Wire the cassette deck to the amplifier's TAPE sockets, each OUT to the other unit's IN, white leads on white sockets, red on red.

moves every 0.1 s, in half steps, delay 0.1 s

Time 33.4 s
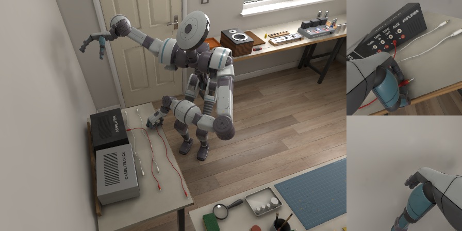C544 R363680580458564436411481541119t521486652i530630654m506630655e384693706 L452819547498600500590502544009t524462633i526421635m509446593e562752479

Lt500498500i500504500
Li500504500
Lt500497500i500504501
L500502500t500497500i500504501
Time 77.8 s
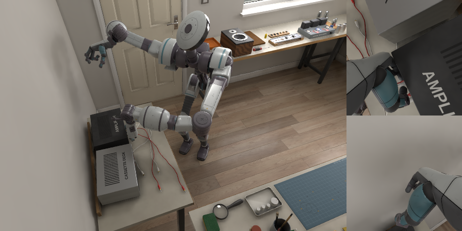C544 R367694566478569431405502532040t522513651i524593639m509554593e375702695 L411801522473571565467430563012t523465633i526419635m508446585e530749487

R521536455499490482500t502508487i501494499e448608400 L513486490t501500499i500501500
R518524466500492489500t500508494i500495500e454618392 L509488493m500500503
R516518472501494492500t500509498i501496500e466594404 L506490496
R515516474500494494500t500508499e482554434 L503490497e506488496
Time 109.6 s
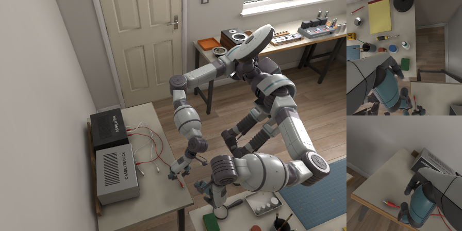C544 R495803432498600500406498466012t524535633i526581635m509554593e497732553 L519735373448571547443430543016t524467633i525416635m508446593e634718389

hold
R499502502500500500500
R500500500
R502510496e503516499
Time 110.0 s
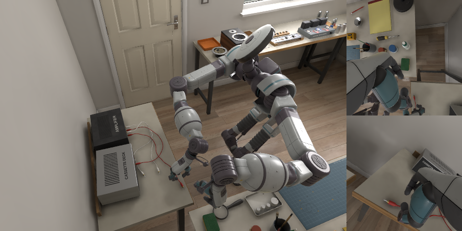C544 R495804432497600500406497465012t524535633i526581635m509554593e497734553 L519735373448571548443430543016t524467633i525416635m508446593e634718389

R505528489498500499500e509546495
R506544485e515570495
R504546484e518572492
R503540488e517564496
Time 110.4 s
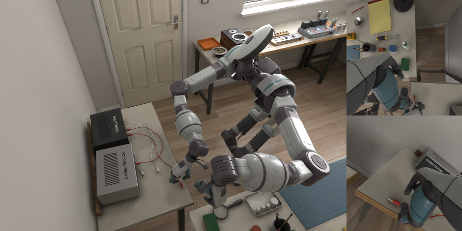C544 R496810429498600499406498465012t524535633i526581635m509554593e499741553 L519735373448571547443430543016t524467633i525416635m508446593e634718389

R503532493e514554502
R503526497e512542503
R501524498e511538505
R500522500
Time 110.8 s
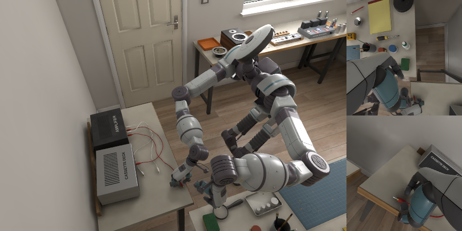C544 R496817428498600499407497465012t524535633i526581635m509554593e502752552 L519735373448571547443430543016t524467633i525416635m508446593e634718389

R500510500
hold
hold
hold
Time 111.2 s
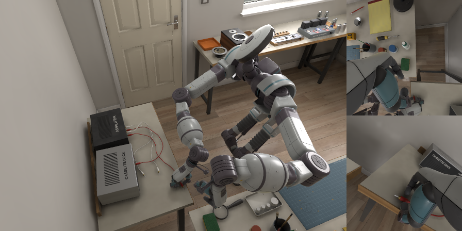C544 R496819428497600499407497465012t524535633i526581635m509554593e503756552 L519735373448571548443430543016t524467633i525416635m508446593e634718389

R500502500
R500506500
R500510500
R500500500
Rt500501501
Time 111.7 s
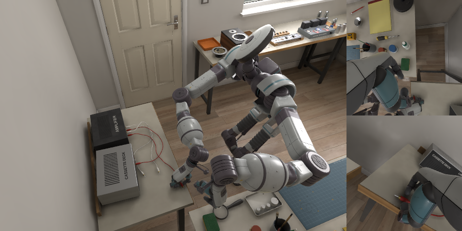C544 R496819428497600499406497465012t524535633i526581634m509554593e503756552 L519735373448571547443430543016t524467633i525416635m508446593e634718389

Ri499500501
hold
Ri500500501
hold
Ri500499500
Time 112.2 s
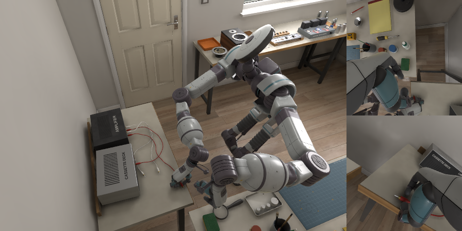C544 R496819428497600499407497465011t524536634i526581635m509554593e503756552 L519735373448571547443430543016t524467633i525416635m508446593e634718389

Rt500504500i500495500
R500504500
Ri500495500
Rt500502500i500495500
Rt500502500
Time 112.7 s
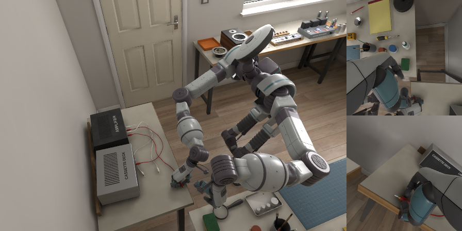C544 R496819428497600499406497465005t524539633i527575635m509554593e503756552 L519735373448571547443430543016t524467633i525416635m508446593e634718389

Rt500503500i500495501
Rt500504500i500496501
Rt500504500i500495500
R500496500t501502498i501497498
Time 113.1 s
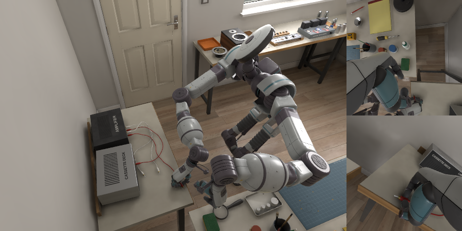C544 R496818428497600499406497465000t524542634i527570636m509554593e503756552 L519735373448571547443430543016t524467633i525416635m508446593e634718389

R500490500t502511494i502490494m500500497
R500482500t503519489i504483489m500499496
R500478500499502497500t503521489i504481488m500500496
R497474503498506495500t503521489i505480487m500500496
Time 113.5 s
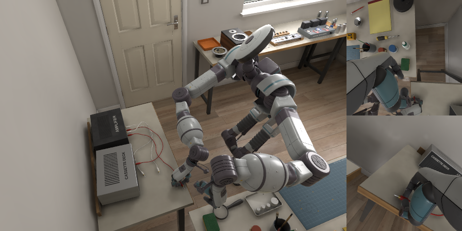C544 R496816428497600499406497465000t525545632i527569635m509554590e503755552 L519735373448571548443430543016t524467633i525416635m508446593e634718389

R492470508497512492500i505479487m500500496
R489464511496520490500m500500496
R488456514495528487500m500500496e494486504
R484452517494532484500e490472504
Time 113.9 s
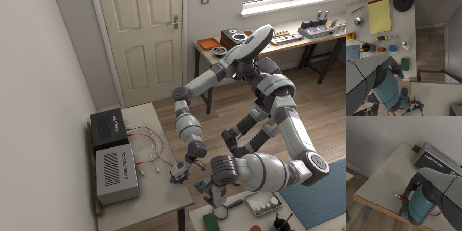C544 R495810430503600496403502475000t525545632i527569635m509554584e502755554 L519735373448571548443430543016t524467633i525416635m508446593e634718389

R483450521494534482500m500500496e484458508
R479458524494534482500e481452509
R475466529494536482500e480454518
R470478535492536482500t503520489m500501498e478462528
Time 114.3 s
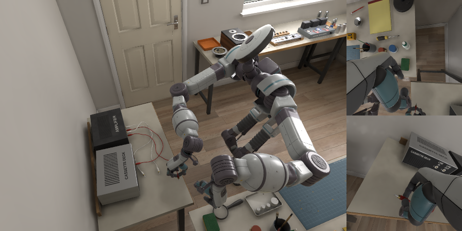C544 R492801434513599489401513498000t524545632i527569635m509554580e499748555 L519735373448571548443430543016t524467633i525416635m508446593e634718389

R467488543492534482500e476470536
R463496547494534482500e479488541
R463500547494534482500e483506541
R463502547494534482500e486518544
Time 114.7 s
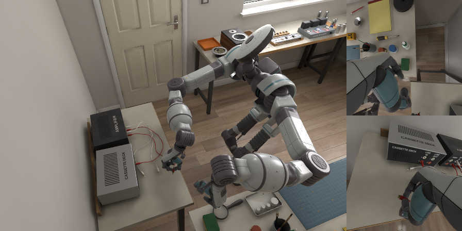C544 R486798442521595479406525521000t524545632i527569635m509555579e494742562 L519735373448571548443430543016t524467633i525416635m508446593e634718389

R463502547492534482500e487520542
R463502547492534482500
R462502549494534482500
R465500548494534482500
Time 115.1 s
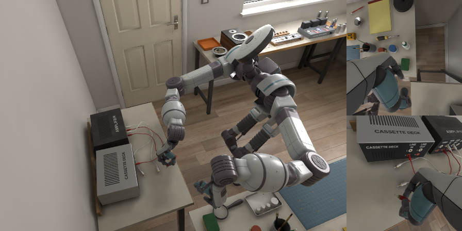C544 R479798451526591468417538541000t524545632i527569635m509555579e492746571 L519735373448571548443430543016t524467633i525416635m508446593e634718389

R465502548492534482500
R462502549492534484500e492518546
R465504548492534482500
R465502548494534482500
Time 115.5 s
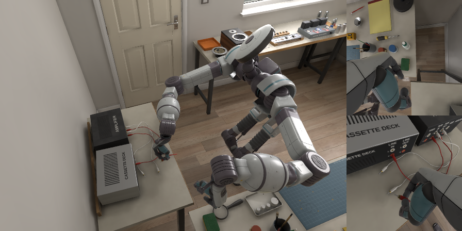C544 R471798461527586456434550556000t524545632i527569635m509555579e490751581 L519735373448571548443430543016t524467633i525416635m508446593e634718389

R466506546494534482500
R466512544492534482500
R469520543492534482500
R472528542492534482500t503520490i505479485m500501500e502528542
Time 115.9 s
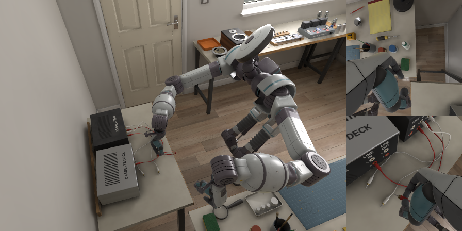C544 R465800470526579445456560567000t524545632i527569635m509555579e490756589 L519735373448571548443430543016t524467633i525416635m508446593e634718389

R473532539494534484500
R476536536494532484500
R477534534494530484500
R482530527495526487500
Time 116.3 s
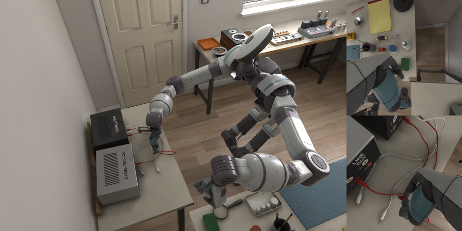C544 R459806477521574436480568571000t524545632i527569635m509556578e491762597 L519735373448571548443430543016t524467633i525416635m508446593e634718389

R485520520496520490500
R494512510498510495500
hold
R500500500
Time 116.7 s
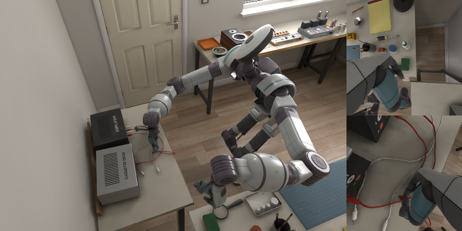C544 R457810481518571431492571570000t524545632i527569635m509556579e492767602 L519735373448571548443430543016t524467633i525416635m508446593e634718389

hold
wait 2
R477500493500502500500
R454500485
R429500479500504500500e494474458
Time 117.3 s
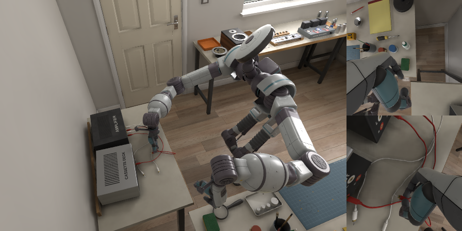C544 R455810480517571431492570571000t524545632i527569635m509556579e492766601 L519735373448571547443430543016t524467633i525416635m508446593e634718389

R419500477501504503500e494468452
R424500479501504503500e497470451
R438500483e500478454
R455500488499502502500e500484470
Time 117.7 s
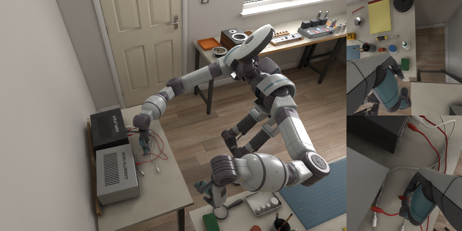C544 R441810476516571431494570571000t524545632i527569635m509556579e491761591 L519735373448571547443430543016t524467633i525416635m508446593e634718389

R469500491
R478500495
R484500496
R487500495
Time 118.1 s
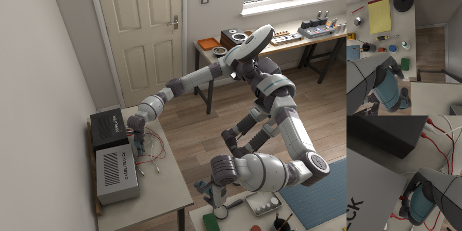C544 R433810474515571431494570571000t524545632i527569635m509556579e491758586 L519735373448571547443430543016t524467633i525416635m508446593e634718389

R489500495
R493500497
R496498500499502502500t502519491
hold
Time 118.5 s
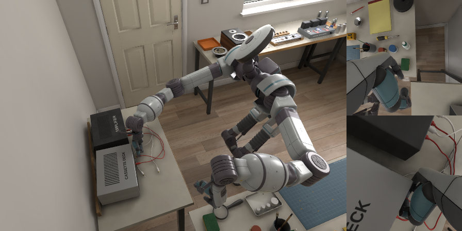C544 R431810473515571431494570571000t524545632i527569635m509556579e491757584 L519735373448571547443430543016t524467633i525416635m508446593e634718389

hold
hold
R495500496500506504500
R491500496501512509500
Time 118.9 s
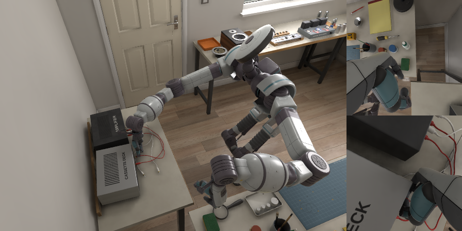C544 R431810474514571431494570571000t524545632i527569635m509556579e491758584 L519735373448571548443430543016t524467633i525416635m508446593e634718389

R489500495501514509500
R486498496500512506500i505478484
R485498494498508504500
R483500495499506502500
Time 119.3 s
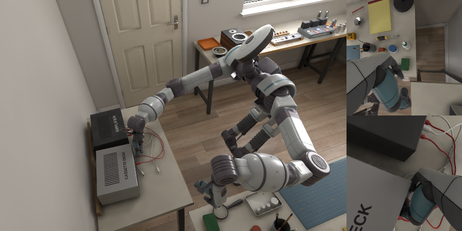C544 R429810473505571430497570571000t523545633i527569635m509556579e491758585 L519735373448571547443430543016t524467633i525416635m508446593e634718389

R484500496
R486500496
R486500496t506520488i505479486
hold
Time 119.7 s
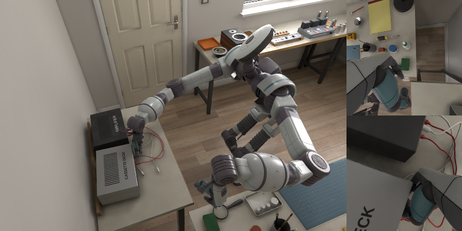C544 R428810472502571430498570571000t521546632i527569635m509556579e492758584 L520735373448571547443430543016t524467633i525416635m508446593e634718389

hold
R486498496
R486498496502498501500
R492498499502496501500
R497500501500496500500
R501500503500494500500
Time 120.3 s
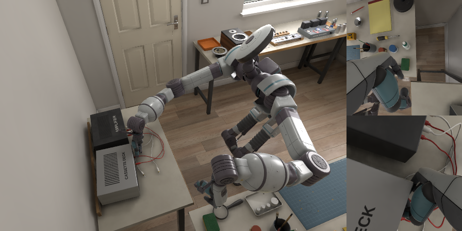C544 R428810473503572430497570572000t521546632i527569635m509556579e491758584 L520735373448571547443430543016t524467633i525416635m508446593e634718389

R503500503
R504498502
hold
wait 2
Rt502511495i502489494
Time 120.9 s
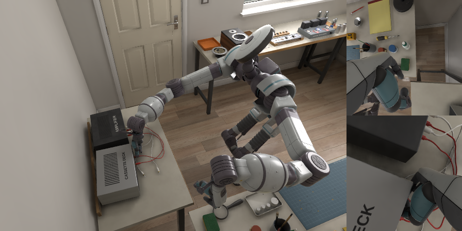C544 R428810473504572430495570571000t523545632i527569635m509556579e491758585 L519736373448571548443430543016t524467633i525416635m508446593e634718389

R500500500t499500500i500499500
Rt500499500i500501500
R498500499
R500500500t501500499i500500499
Rt501499499i500500499
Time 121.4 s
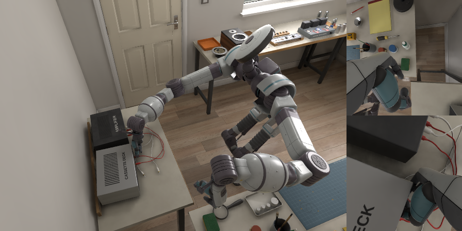C544 R428809473504572430495570571000t522544633i527571636m509556579e491758584 L519735373448571547443430543016t524467633i525416635m508446593e634718389

R501498503t501495500i500504500m500500501
R503496503t501490501i499511499m500499506
R505488513t501489501i498513499m500500507
R509480521t500489501i498512500m500500507
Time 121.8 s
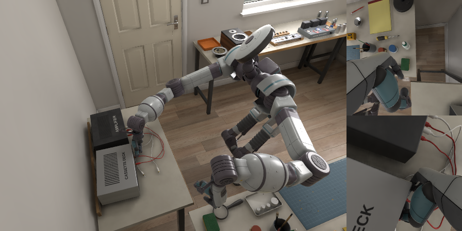C544 R428809473504572430495570571010t523536633i526578635m509555582e491758585 L519735373448571548443430543016t524467633i525416635m508446593e634718389

R509474525500496500500t501490500i499509500m500500507e491490533
R510472522502492501500t500490504i499509502m500499506
R509466515504484506500t497490510i498510507m500499505
R510462508507476509500t496490515i498507511
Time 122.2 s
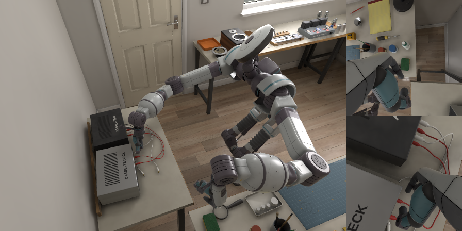C544 R430804478506572431492569572030t524523636i525592636m509555591e490757591 L519735373448571548443430543016t524467633i525416635m508446593e634718389

R509454504508468512500t498491514i497510516
R511450505510466513500t502490509i498510512
R512446503511464515500t502490504i500507506
R513444505511464515500t501490501i500509501e488456508
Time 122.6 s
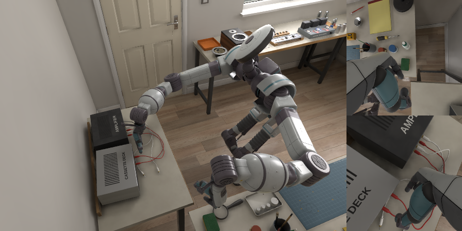C544 R433795479514577438471563572050t522510652i521606654m509554593e488751593 L519735373448571548443430543016t524467633i525416635m508446593e634718389

R514446504511462515500t499489500i500511500e490456509
R511446505509462515500t500488500i500512500e490458509
R513450501509464515500t499488500i500508501e491462505
R514456497511464515500t499489499i500510499
